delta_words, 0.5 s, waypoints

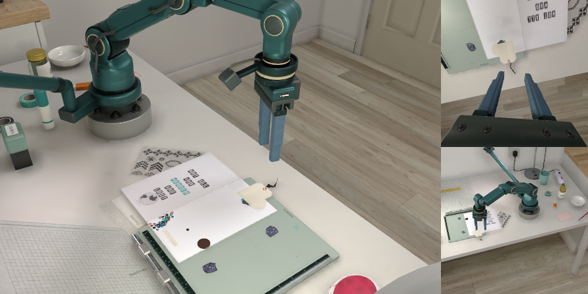R 89 474 645, 0 100 0, -29 0 96, 40. Camera 1319, 0 59 80, 100 0 0

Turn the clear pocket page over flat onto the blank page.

R left 1 up 2 tipaway 0
